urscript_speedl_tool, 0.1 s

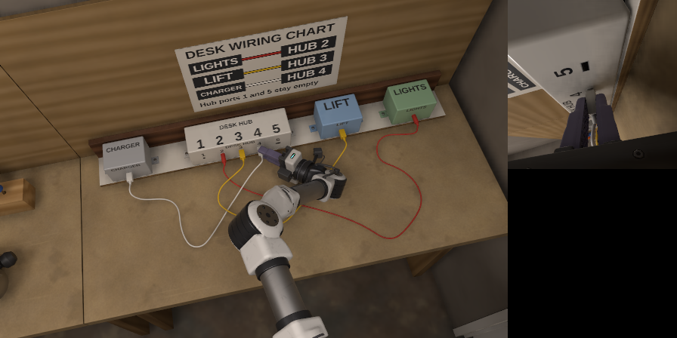R -42 1130 624, -82 15 55, 12 99 -10, 11. Base. Camera 1180, -6 89 45, 100 6 0

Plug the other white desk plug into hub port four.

speedl(in_tool([0.006, -0.002, 0.011, 0.00, 0.00, 0.00]), a=5)
rq_move(255)
set_base([0.000, 0.000, 0.00])
